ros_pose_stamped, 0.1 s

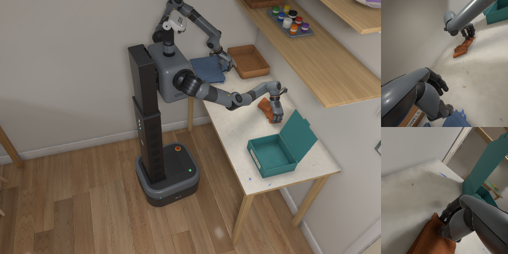R 657 -331 20, 0 0 -100, -23 -97 0, 10, tips 16 34 124, 25 64 125, 6 58 125, -13 55 121. L 521 136 142, 0 0 -100, -82 57 0, 32, tips 17 -22 124, 26 -71 125, 6 -71 124, -15 -71 121. Base. Camera -484 -1340 1482, 30 60 -74, 90 -43 2
right_pose: {position: {x: 0.6567, y: -0.3312, z: 0.0199}, orientation: {x: -0.993, y: 0.118, z: 0.002, w: 0.002}}
right_gripper: {position: 0.0104}
right_thumb: {thumb_x: 0.0163, thumb_y: 0.0342, thumb_z: 0.1241}
right_index: {index_x: 0.0250, index_y: 0.0636, index_z: 0.1252}
right_middle: {middle_x: 0.0056, middle_y: 0.0585, middle_z: 0.1246}
right_ring: {ring_x: -0.0133, ring_y: 0.0547, ring_z: 0.1212}
left_pose: {position: {x: 0.5215, y: 0.1358, z: 0.1423}, orientation: {x: 0.466, y: -0.885, z: 0.000, w: 0.003}}
left_gripper: {position: 0.0320}
left_thumb: {thumb_x: 0.0169, thumb_y: -0.0225, thumb_z: 0.1238}
left_index: {index_x: 0.0257, index_y: -0.0709, index_z: 0.1246}
left_middle: {middle_x: 0.0056, middle_y: -0.0710, middle_z: 0.1242}
left_ring: {ring_x: -0.0148, ring_y: -0.0713, ring_z: 0.1210}
base: {forward: 0.0000, left: 0.0000, turn_left: 0.000}

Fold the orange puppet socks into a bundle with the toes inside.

right_pose: {position: {x: 0.6567, y: -0.3297, z: 0.0137}, orientation: {x: -0.993, y: 0.118, z: 0.005, w: 0.007}}
right_gripper: {position: 0.0000}
right_thumb: {thumb_x: 0.0173, thumb_y: 0.0396, thumb_z: 0.1240}
right_index: {index_x: 0.0252, index_y: 0.0644, index_z: 0.1249}
right_middle: {middle_x: 0.0056, middle_y: 0.0538, middle_z: 0.1248}
right_ring: {ring_x: -0.0132, ring_y: 0.0487, ring_z: 0.1212}
left_pose: {position: {x: 0.5225, y: 0.1357, z: 0.1417}, orientation: {x: 0.466, y: -0.885, z: -0.001, w: 0.003}}
left_gripper: {position: 0.0324}
left_thumb: {thumb_x: 0.0170, thumb_y: -0.0225, thumb_z: 0.1238}
left_index: {index_x: 0.0258, index_y: -0.0708, index_z: 0.1246}
left_ring: {ring_x: -0.0152, ring_y: -0.0713, ring_z: 0.1209}
